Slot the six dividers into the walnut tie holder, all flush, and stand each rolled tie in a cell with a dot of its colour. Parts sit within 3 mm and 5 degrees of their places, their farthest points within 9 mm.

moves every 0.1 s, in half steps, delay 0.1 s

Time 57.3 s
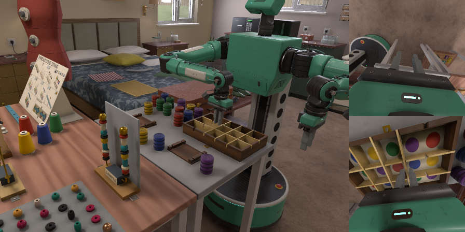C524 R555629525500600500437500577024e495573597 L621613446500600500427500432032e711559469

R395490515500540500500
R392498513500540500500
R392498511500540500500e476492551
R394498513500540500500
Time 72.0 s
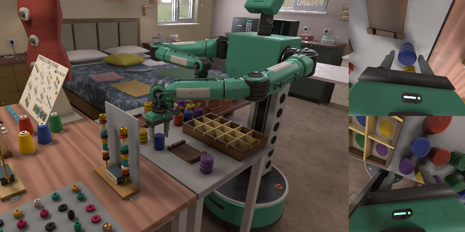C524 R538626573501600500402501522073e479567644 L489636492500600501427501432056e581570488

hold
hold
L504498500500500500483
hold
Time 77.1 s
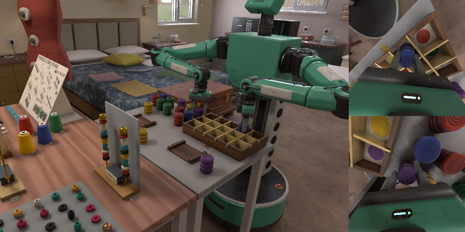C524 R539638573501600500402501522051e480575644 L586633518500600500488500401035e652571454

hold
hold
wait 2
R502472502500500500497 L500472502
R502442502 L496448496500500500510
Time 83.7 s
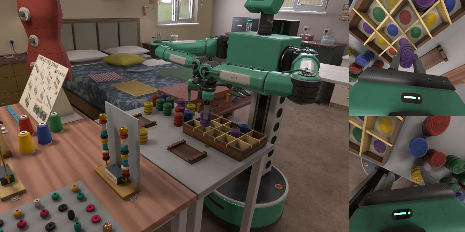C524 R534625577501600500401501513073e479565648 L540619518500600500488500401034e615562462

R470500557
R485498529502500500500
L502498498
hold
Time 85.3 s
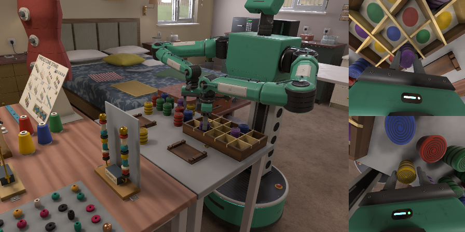C524 R529638587501600500401501513055e480571665 L541633520500600500488500401034e614571464

R502498502500500500483 L502498500500500500529
hold
hold
hold
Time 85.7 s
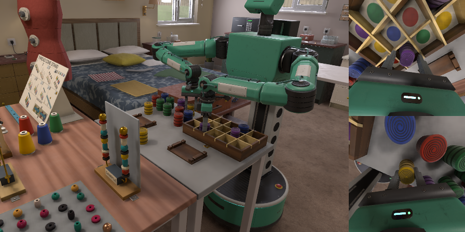C524 R529638587501600500401501513039e480571665 L541633520500600500488500401063e614571464

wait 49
R502498500
R504498498
hold
hold
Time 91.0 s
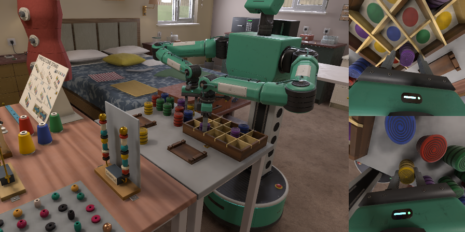C524 R529638587501600500401501513038e480571665 L541633520500600500488500401063e614571464

hold
R504472496500500500497 L502470500
R506440492 L508444494
R509412480 L529440471e535466480
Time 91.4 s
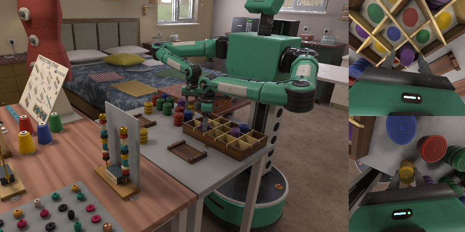C524 R529636586502600500401502513036e480570664 L541631520501600500488500401063e614570463

R514404463 L552452446e569468467
R525418437500500502500 L567468427e589478464
R534446414e493472392 L575482419e601492468
R538470398e503480376 L576488415e609494471
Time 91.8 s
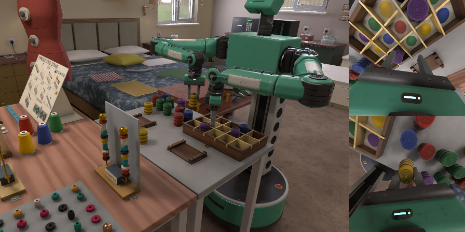C524 R531620581501600500401501513036e479561654 L548621512500600500488500401063e626563458

R541490392e514492371 L576490417e611492477
R543500392e521500375 L577490419e607496485
R541498392 L575488419e606492491
R539498394 L575488421
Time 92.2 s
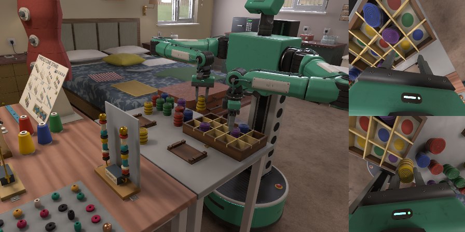C524 R539615559501600501401501513036e481558627 L564619495500600501488501401063e650562453

R541498392 L575488421
R541498394 L575488421
R539500394 L573488421
R539500392 L575486419
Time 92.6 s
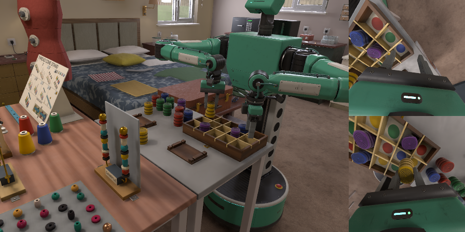C524 R549615533501600501401501513036e490559604 L582617475500600501487501401063e672561454

R539498392e560500409 L575488419
R538500396e564500413 L573488421
R536504402e565502423 L573488421
R529508419e557504437 L571486423
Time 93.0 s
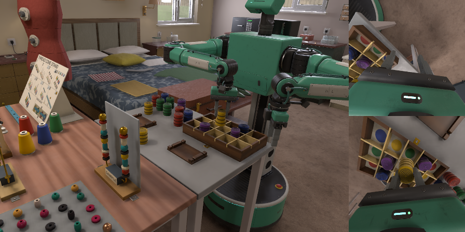C524 R558615510501600501401501513036e503559585 L598615458500600501487501401063e691560459

R519506441 L567486427
R509504470 L556490442
L542492458
R498498502 L521494479
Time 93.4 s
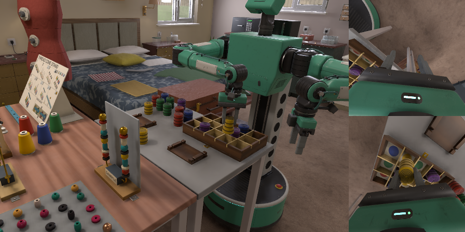C524 R563617497501600501401501513036e513559575 L612613443500600501488501401063e703560464

R500498504498500500500 L508496494498498500500
hold
hold
hold
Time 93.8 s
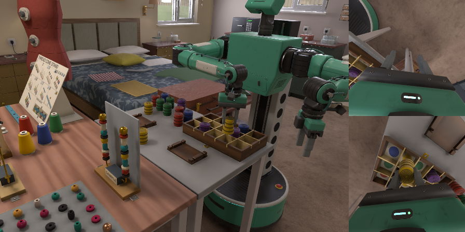C524 R563617497501600500401501513036e512559575 L615612439500600500488500401063e705560465

hold
R498496504 L498496504
R496496504
L498496504
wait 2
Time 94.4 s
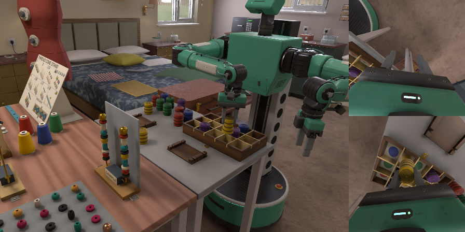C524 R563617497501600500401501513036e512559576 L615612440500600500488500401063e704560465

hold
R502516504500500500497
R502536504500500500496
R502554504
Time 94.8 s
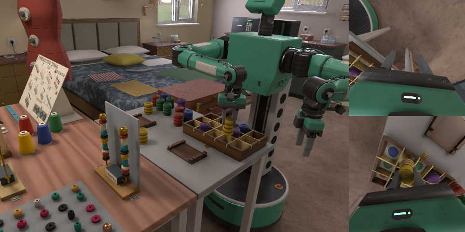C524 R563619497501600501401501513032e512560576 L615612440500600500488500401063e704560465

R500558502500500500503 L500498502
R502554504
R502540502
R502524502498500500500
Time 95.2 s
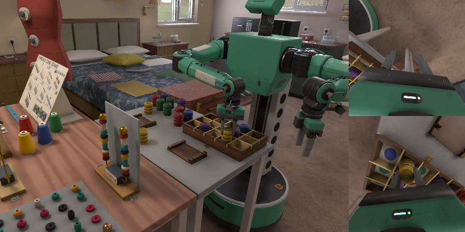C524 R563631497501600501401501513035e513567575 L615612440500600500488500401063e704560465

R500512504498500500528
R500504504
hold
R500498502
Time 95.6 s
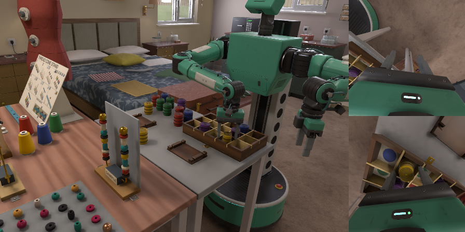C524 R563634497501600500401501513063e513569576 L615612440500600500488500401063e704560465

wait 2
R498470504e498478500
R494444510500500500510
R478444539
R459464574
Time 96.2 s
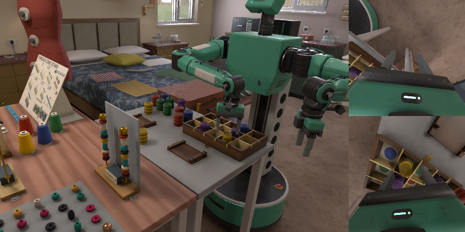C524 R562627499501600500401501513073e512565576 L615612440500600500488500401063e704559465

R446482594
R442496601e432496585
R442502603e438494587
R442504603 Le496500496
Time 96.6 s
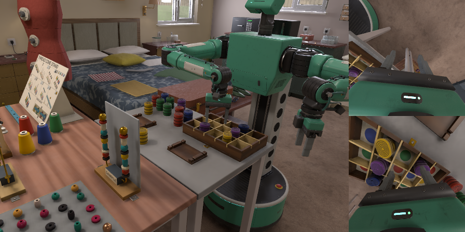C524 R551624517501600500401501513073e498563591 L615612440500600500488500401063e704559465

R444504600
R442504603
R442506603
R442502601
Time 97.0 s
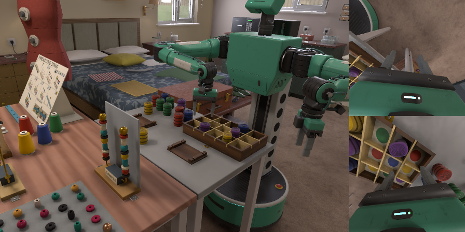C524 R538625538501600499401501513073e486563612 L615612440500600500488500401063e704559465

R444502598
R448502592
R457502576
R470502555
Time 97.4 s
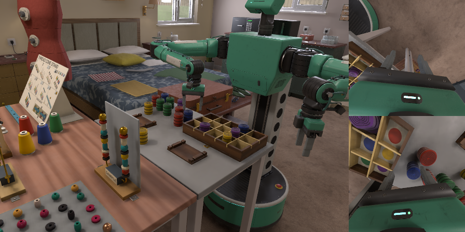C524 R526625558501600500401501513073e480563636 L615612440500600500488500401063e704559465

R485502531
R495500512
hold
hold
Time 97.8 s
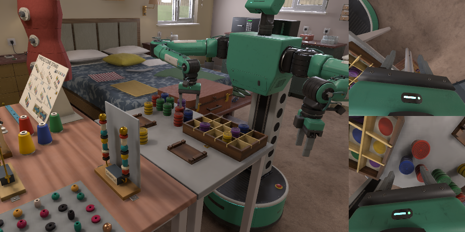C524 R523626563501600500401501513073e479564645 L615612440500600500488500401063e704559465

R502518504e500504498
R502540504e502514494
R502552504
R500550502500500500482
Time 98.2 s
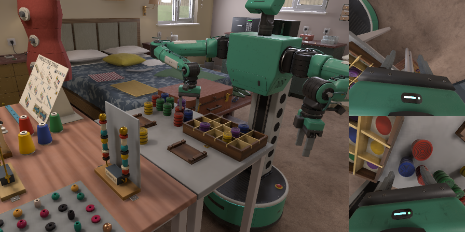C524 R524631563501600500401501513073e479565644 L615612440500600500488500401063e704560465

R500534502
R502516502
R500506502
R500500502
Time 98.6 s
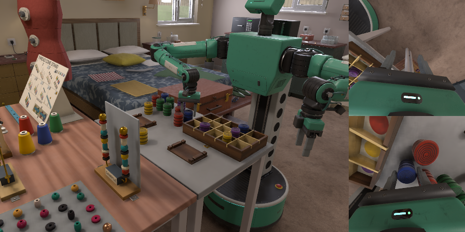C524 R524638563501600500401501513055e479569644 L615612440500600500488500401063e704560465

hold
R500498502500500500483
hold
hold
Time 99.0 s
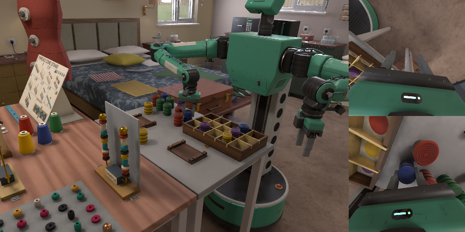C524 R524638563501600500401501513038e479569644 L615612440500600500488500401063e704560465

hold
R500494502500500500497
R500470502
R502442500
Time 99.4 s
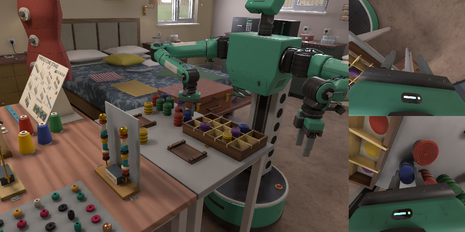C524 R524637563501600501401501513036e479569644 L615612440500600500488500401063e704560465

R506414494
R511400485500498500500e499446478
R528416457500496500500e504454446
R545446430e510472411
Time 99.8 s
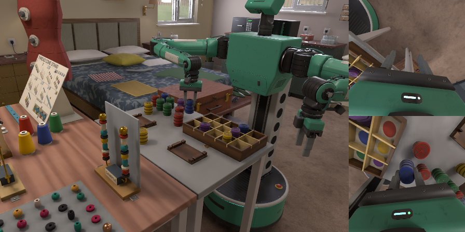C524 R525619560501600500401501512036e479561642 L615612440500600500488500401063e704560465

R556478411500498500500e521492387
R560492405e529498383
R564500403498496500500e535500386
R562496405498496500500 Le496502496
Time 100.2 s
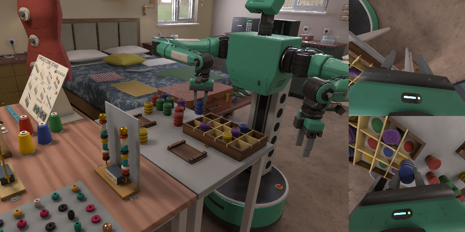C524 R537615541501600501401501510035e483557620 L615612439500600500488500401063e704559465

R562498405
R562496403498498500500
R562500405498496500500
R560498405
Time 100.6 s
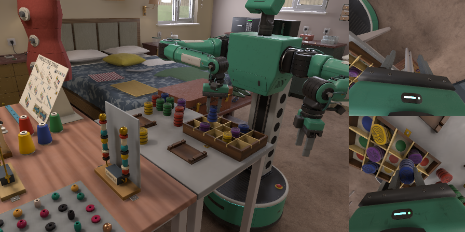C524 R551615521501600501400501508035e494557597 L615612440500600500488500401063e704559465

R562498403498498500500
R560498405498496500500e576500417
R558500407e581500422
R556502410498498500500e587504426 Le496498498
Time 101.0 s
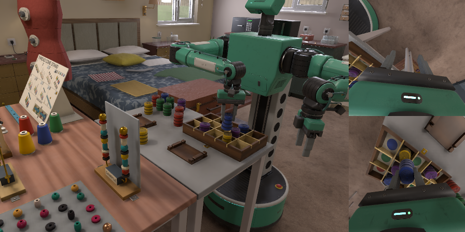C524 R564615500501600501400501506035e509557579 L615612440500600500488500401063e704560465

R547506428498498500500e574508443
R534506448
R515504473498498500500
hold
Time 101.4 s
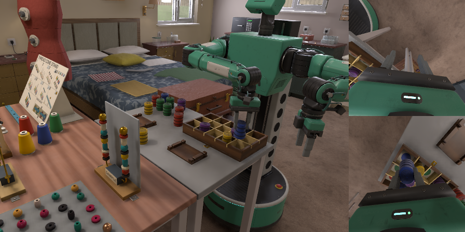C524 R574616486501600501400501504035e525558566 L615612440500600500488500401063e704559465

hold
R500498504
hold
hold
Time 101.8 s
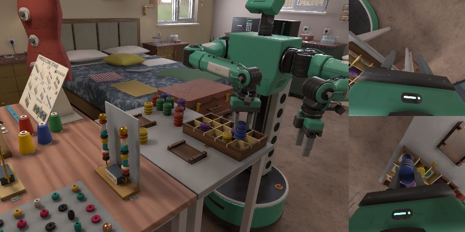C524 R573616485501600500400501504035e526558566 L615612440500600500488500401063e704559465

hold
R500498502
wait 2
R502516504
R502538504
R502554504
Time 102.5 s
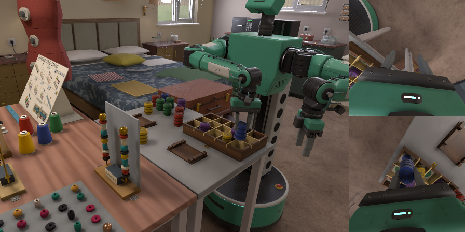C524 R574618485501600500400501504035e526559565 L615612440500600500488500401063e704559465

R500558504
R500554504
R500540502e508516496
R500524502e506508498
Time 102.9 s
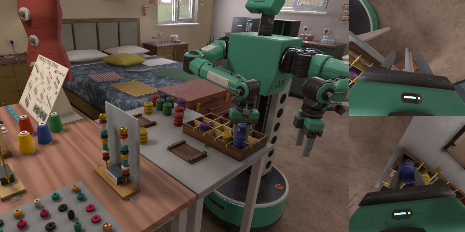C524 R574630485501600500400501504035e526566565 L615612440500600500488500401063e704559465

R500510502500500500528
R500504504
hold
hold
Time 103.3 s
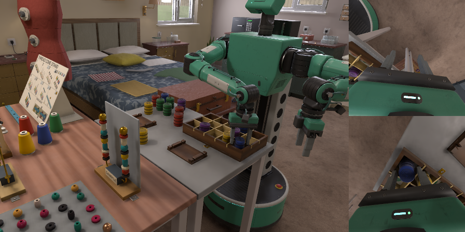C524 R574634485501600501400501504063e527567565 L615612440500600500488500401063e704559465

hold
hold
R498472504
R494446508498500500510
R475444529
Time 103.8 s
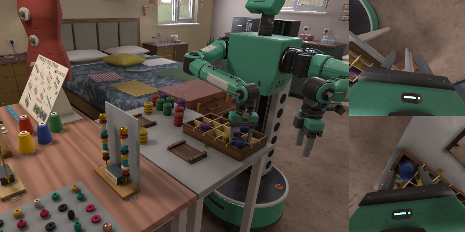C524 R574632486501600501400501504063e526567565 L615612440500600500488500401063e704559465

R456460554500500500500
R437478571e428484555
R431492579e423490567
R427502581e427496569
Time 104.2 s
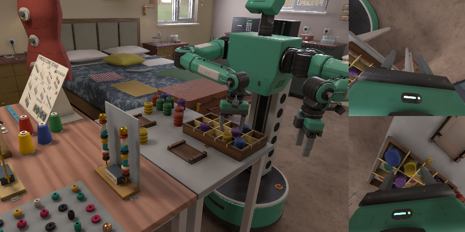C524 R563623497501600500400501504073e515562573 L615612440500600500488500401063e704559465

R429504581
R429502581
R429500581
R429504581
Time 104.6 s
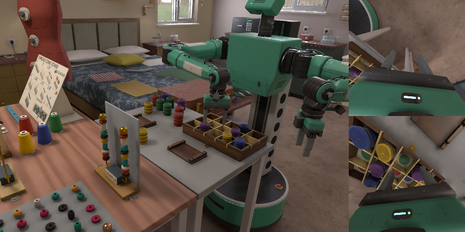C524 R548624513501600500400501504073e499561589 L615612440500600500488500401063e704560465

R429504581e452500584
R429502581e454494590
R429502581e462496588
R429502581e466504592
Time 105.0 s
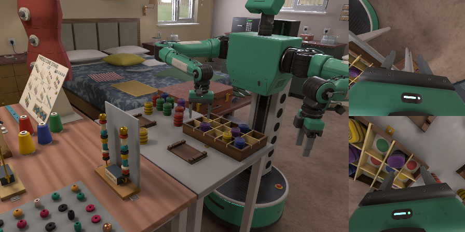C524 R533625530501600500400501504073e488561608 L615612440500600500488500401063e704559465

R427500579e470496593
R431504579
R437500573
R449500560
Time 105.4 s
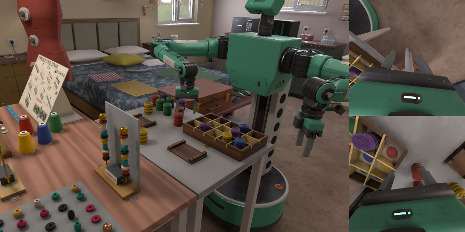C524 R517626546501600500400501504073e481561629 L615612440500600500488500401063e704560465

R462502546
R479500523
hold
R500498502
